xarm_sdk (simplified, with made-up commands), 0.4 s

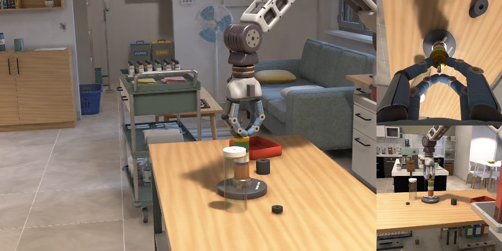R 788 326 177, 0 0 -100, -97 -25 0, 22, tips 18 -19 147, 18 19 147, -18 6 142, -18 -5 142. Camera 1114 1885 572, -11 -97 -23, -99 12 -3
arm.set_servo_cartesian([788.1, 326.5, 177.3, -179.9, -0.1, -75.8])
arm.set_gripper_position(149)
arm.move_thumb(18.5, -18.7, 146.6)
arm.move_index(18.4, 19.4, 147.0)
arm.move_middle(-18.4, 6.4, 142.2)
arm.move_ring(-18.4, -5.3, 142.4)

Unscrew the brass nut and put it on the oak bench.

arm.set_servo_cartesian([789.7, 327.1, 177.5, -180.0, -0.2, -79.7])
arm.set_gripper_position(168)
arm.move_thumb(18.5, -21.0, 146.8)
arm.move_index(18.4, 20.4, 147.0)
arm.move_middle(-18.4, 8.4, 142.8)
arm.move_ring(-18.4, -7.4, 143.1)
